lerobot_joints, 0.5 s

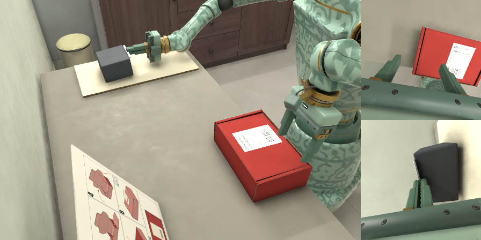R joints 85 39 -88 78 -31 -41 42, 800 -221 90, 99 17 3, 3 1 -100, 3. L joints 146 86 -111 112 -127 118 -6, 474 456 173, 21 3 -98, 14 -99 0, 80. Torso joints 173. Base. Camera 817 917 703, -13 -74 -66, -98 20 -3
{"right_j1.pos": 84.6, "right_j2.pos": 38.7, "right_j3.pos": -88.5, "right_j4.pos": 77.5, "right_j5.pos": -31.3, "right_j6.pos": -41.2, "right_j7.pos": 42.0, "right_grip.pos": 3, "left_j1.pos": 146.5, "left_j2.pos": 85.5, "left_j3.pos": -111.1, "left_j4.pos": 112.0, "left_j5.pos": -127.0, "left_j6.pos": 117.9, "left_j7.pos": -5.6, "left_grip.pos": 73, "t1.pos": 172.5, "forward.pos": 0.0, "left.pos": 0.0, "turn_left.pos": 0.0}

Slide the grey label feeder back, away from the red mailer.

{"right_j1.pos": 85.6, "right_j2.pos": 38.8, "right_j3.pos": -89.5, "right_j4.pos": 76.3, "right_j5.pos": -29.1, "right_j6.pos": -39.7, "right_j7.pos": 40.9, "right_grip.pos": 0, "left_j1.pos": 146.3, "left_j2.pos": 85.6, "left_j3.pos": -111.2, "left_j4.pos": 112.0, "left_j5.pos": -127.0, "left_j6.pos": 117.7, "left_j7.pos": -5.5, "left_grip.pos": 73, "t1.pos": 173.3, "forward.pos": 0.1, "left.pos": 0.0, "turn_left.pos": 0.0}
